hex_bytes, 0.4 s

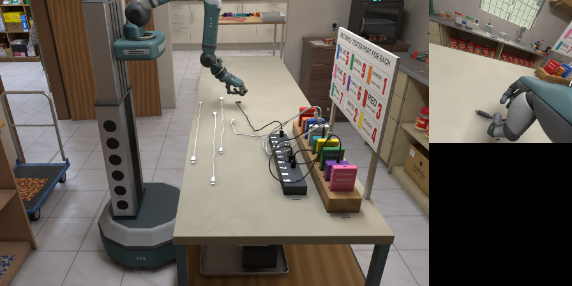R 106 588 1669, 16 93 32, 88 0 -47, 13, tips 17 25 106, 18 63 107, 6 43 73. Base. Camera 639, -1 45 89, 100 1 0

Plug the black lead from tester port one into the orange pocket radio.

80880499984E76F722ED480B86F7EE8097B67F17FD7F57F1800800800
